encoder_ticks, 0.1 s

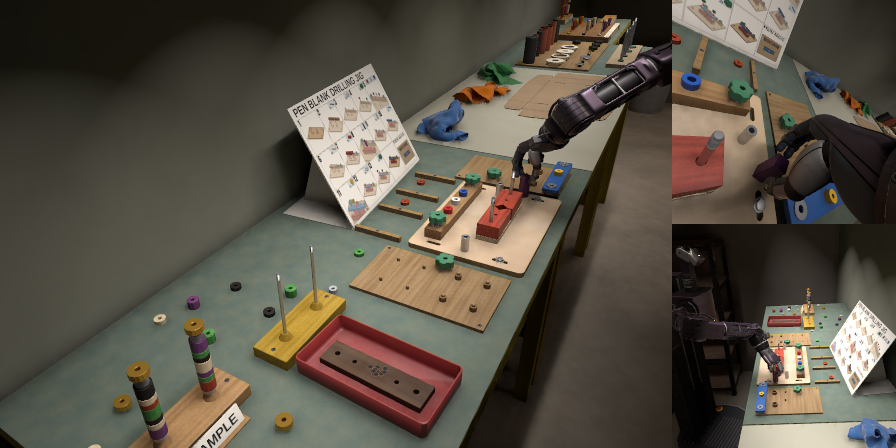R joints 106 43 -122 113 54 -70 103, 528 -176 51, 0 0 -100, 92 -38 0, 33, tips 13 17 105, 20 62 105, 5 62 105, -8 34 55, -18 33 50. Torso joints 629. Base. Camera -28 862 588, 67 -55 -51, -65 -76 -5
3259,2539,659,3328,2660,1249,3219,33,13,17,105,20,62,105,5,62,105,-8,34,55,-18,33,50,629,0,0,2048

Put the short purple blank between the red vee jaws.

3254,2538,656,3327,2653,1253,3224,13,13,27,102,19,56,104,5,56,103,-8,34,54,-18,33,49,629,0,0,2048
